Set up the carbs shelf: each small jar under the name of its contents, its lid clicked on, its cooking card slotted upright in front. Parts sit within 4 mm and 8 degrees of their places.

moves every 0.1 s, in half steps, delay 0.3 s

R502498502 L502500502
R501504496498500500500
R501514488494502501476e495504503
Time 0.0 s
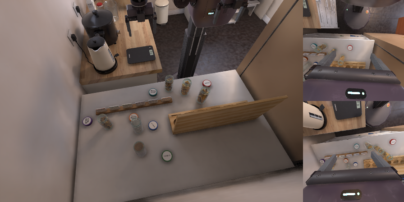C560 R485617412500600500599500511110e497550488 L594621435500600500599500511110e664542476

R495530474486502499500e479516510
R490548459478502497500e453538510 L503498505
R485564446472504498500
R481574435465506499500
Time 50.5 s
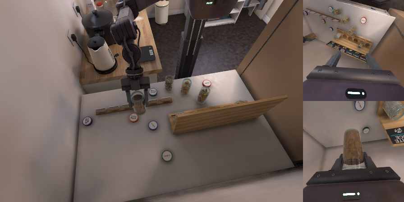C560 R481639322504579439600500507058e468599437 L607592416477586455590536523080e692538472

L502484511496502511500
L503494505
hold
hold
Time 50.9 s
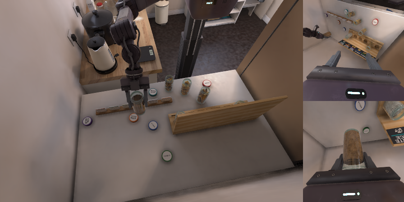C560 R481639322504579438600500507058e468599437 L607584419460577450582554517080e704552474

R514504509
R529514516
R547528528500498500500
R565538538500496500500
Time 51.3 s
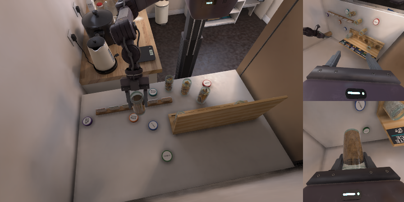C560 R481640322504579439600500507058e468599437 L607583419460576450582554517080e704552475

R578544545500496500500
R584546549502496500500
R588546549502496500500
R590542548500496500500
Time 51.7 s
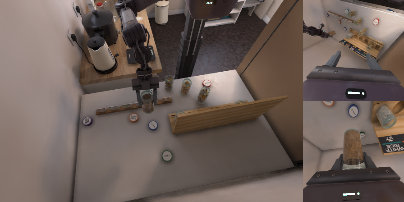C560 R493648328505579439600500508058e466601440 L607583419460576450582554517080e705552475

R590542546
R591542542500496500500e514518484
R593544536e520520476
R594544530500496498500
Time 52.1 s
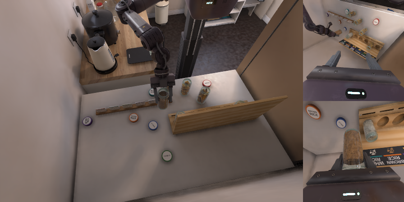C560 R512658338506579439599500511058e465605443 L607583419460577450582554517080e704552475

R594548520
R591550507500496500500
R584554487
R573554466498496500500
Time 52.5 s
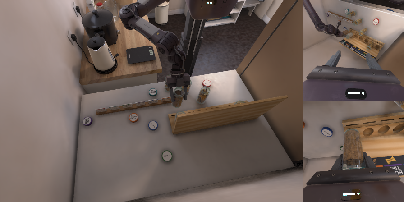C560 R532669345508579440599500513058e469610439 L607583419460576450582554517080e704552475

R556550451
R537540442
R521526451
R509512467498498500500e529500478
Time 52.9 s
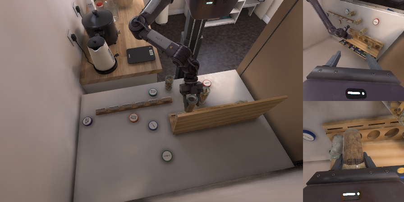C560 R550682340510579440599500516058e480619430 L607583419460576450582554517080e704552475

R501502486
R498496498
hold
hold
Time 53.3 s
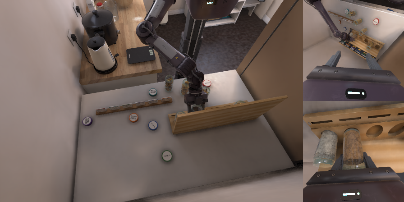C560 R555689330510579439599500517058e489623424 L607583419460576450582554517080e704552475

hold
hold
R500498502
hold
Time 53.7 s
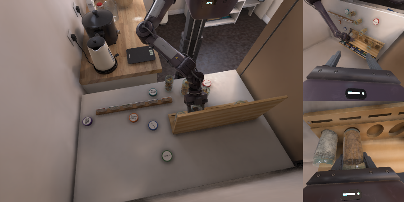C560 R554688330511579439599500517058e490622424 L607583419460576450582554517080e704552475

hold
R500496502
hold
hold
R500498500
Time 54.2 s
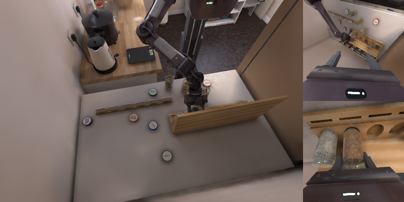C560 R554689330511579439599500517058e490622424 L607583419460576450582554517080e704552475

R500502498
R501508496502500500500
R503516497
R502522498
R500524502
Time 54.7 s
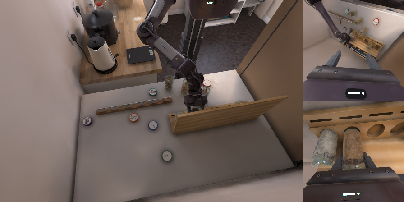C560 R554690329511579439599500517058e490623423 L607583419460576450582554517080e704552475

R499516504
R501508504
hold
hold
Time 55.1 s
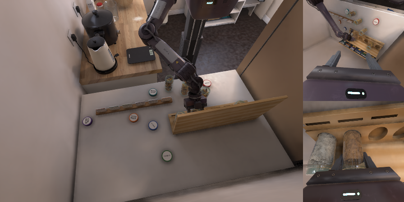C560 R555695328510579440599500517058e492624423 L607583419460576450582554517080e704552475

R499498504
hold
hold
hold
R500500502500500500518
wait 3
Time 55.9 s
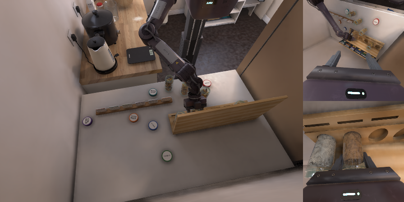C560 R555696328511579440599500517058e493625423 L607583419460576450582554517080e704552475

hold
hold
hold
hold
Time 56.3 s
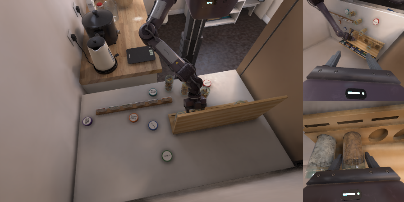C560 R555696328511579440599500517076e493625423 L607583419460576450582554517080e704552475

hold
R498492508
R497484514
R497474522
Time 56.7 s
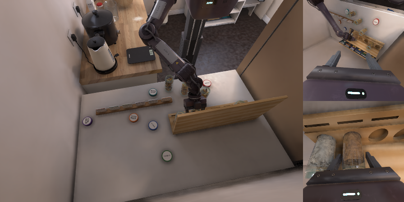C560 R555696328511579440599500517076e493625423 L607583419460576450582554517080e704552475

R493464531502500500500
R490456549506500501500
R485452562510498502510e469478512
R478454575514496503500e466474513
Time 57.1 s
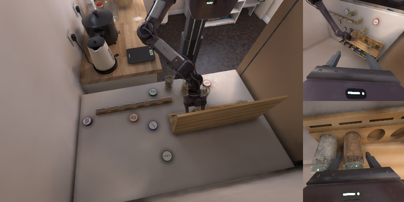C560 R554692332511579440599500517076e490624424 L607583419460576450582554517080e704552475

R471458586518494504500e465476519
R463468594520490504500e462476527
R457474597520484504500e454472535
R450482600517480506500
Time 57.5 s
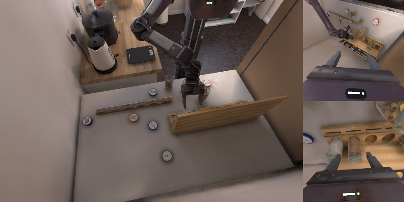C560 R550682346510584447598500519086e483620428 L607583419460576450582554517080e704552475

R446488599513474505500
R443496596510470502500
R439502593508468502500
R440506591505466503500
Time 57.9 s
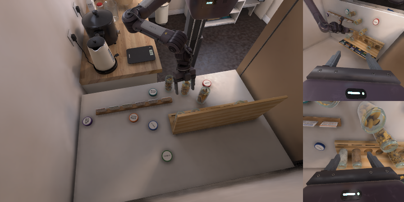C560 R540677367513590459595501532086e472613436 L607583419460576450582554517080e704552475

R445508586505468503500
R454508574505472503500
R463506560503478503500
R474504544503486503500
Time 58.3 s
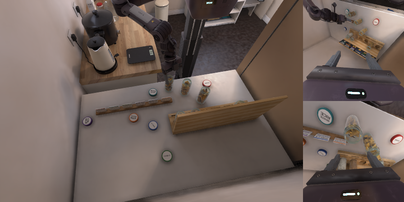C560 R526678387520593468584501554086e459602456 L607583419460576450582554517080e704552475

R484502529504492501500
R493500515502496500500
hold
hold
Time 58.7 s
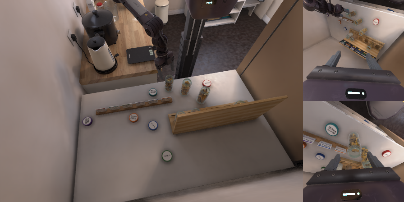C560 R519679399522594474575500566086e455591468 L607583419460576450582554517080e704552474

R507512497
R514530493
R517548489
R517560485
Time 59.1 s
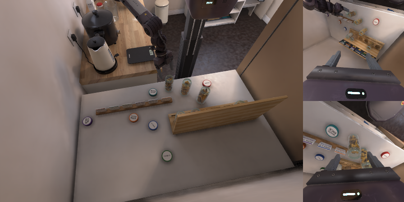C560 R518680399523594474574500567086e455590470 L607583419460576450582554517080e704552474

R518564483
R517560485500500500487
R512544492
R507522497
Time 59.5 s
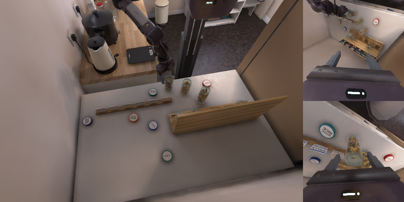C560 R522691396523594475574500567086e456597464 L607583419460576450582554517080e704552474

R502508500
hold
R502498502
R502498502498500500476
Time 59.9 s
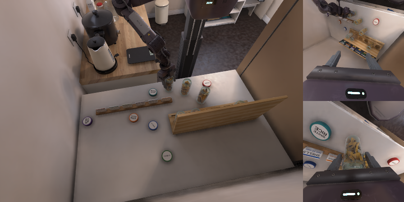C560 R524700394523594475574500567073e458604460 L607583419460576450582554517080e704552474

hold
hold
hold
hold
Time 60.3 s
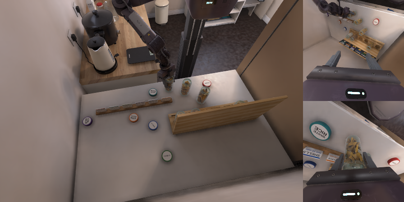C560 R524700394523594474574500567058e458604460 L607583419460576450582554517080e704552474

hold
R500492500
R501482496500502500500
R503466484500504500500
R506452471498506500500
R514440454498510500500
R525436440498514498500e518514455
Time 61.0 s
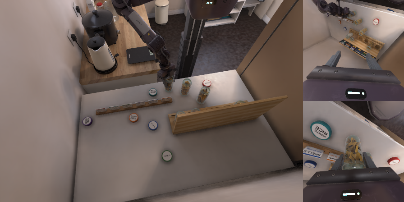C560 R524699394523594474575500566058e458604460 L607583419460576450582554517080e704552474

R540444429498518498500e528522436
R553458425498520500500
R566474428498520502500
R577486435498520500500
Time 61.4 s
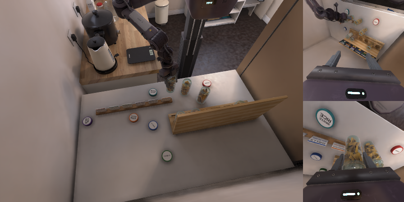C560 R526687384522593472580500560058e460605454 L607583419460576450582554517080e704552474

R584498440500520500500
R588508443500520500500
R587516445500520502500
R585522445502518502500
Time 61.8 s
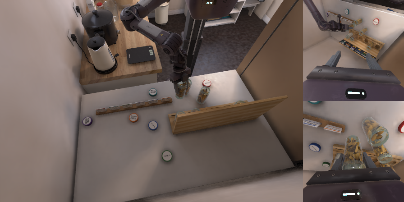C560 R541681367517593468588500547058e472613437 L607583419460577450582554517080e704552474

R580522439502518500500
R571520433500518500500
R556516438500516500500
R540510445500512500500
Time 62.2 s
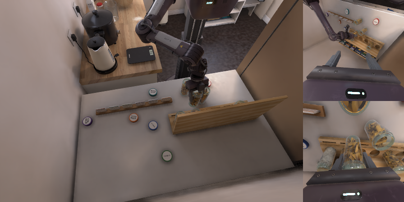C560 R560685354511594467594501534058e492619420 L607583419460576450582554517080e704552475

R523504458498508500500
R510500471498506500500
R501498488
R497496497
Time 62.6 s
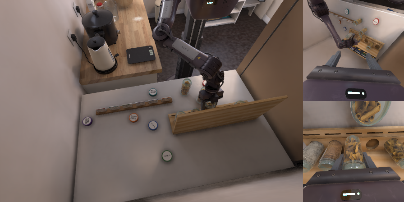C560 R573689341507594467597500523058e512620412 L608584419460576450582554517080e704552475

hold
hold
hold
hold
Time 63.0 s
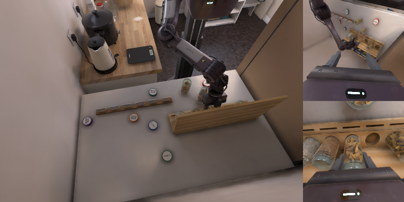C560 R576690336506594467598501519058e517619410 L608583419460576450582554517080e704552475

R497498503
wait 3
R500500502
R500504500
R498510498
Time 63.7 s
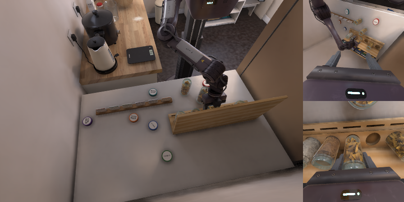C560 R575690335506594466598501519058e517619410 L607583419460576450582554517080e704552475

R498518498
R500522502
R499522504
R497516503
